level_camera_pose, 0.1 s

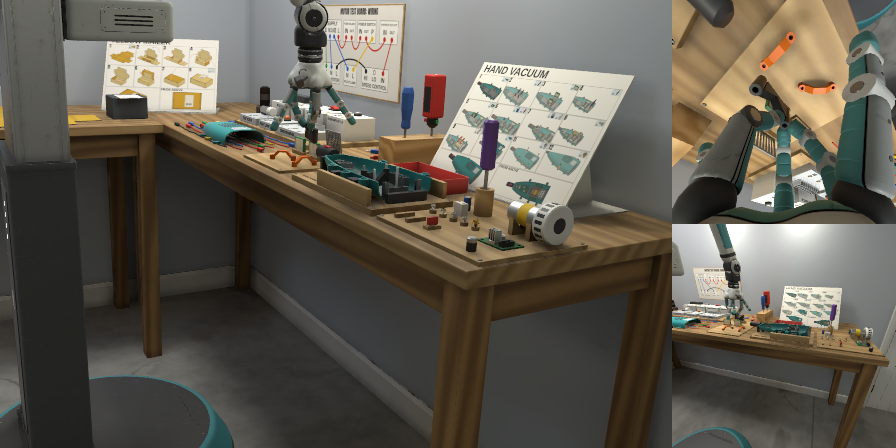R -58 226 1714, 0 99 11, -41 -10 91, 8, tips 0 -13 146, 100 -32 140, 7 10 146, -7 9 146, -102 -33 138. Base. Camera 1179, 1 27 96, 100 -4 0
R485556679500599511459490591008t500500500i500500500m500500500r500500500l500500500 B500500500

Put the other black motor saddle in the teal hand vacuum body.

R492554666501600509477491597000t500506497i497501502m495494496r503497498l503501502
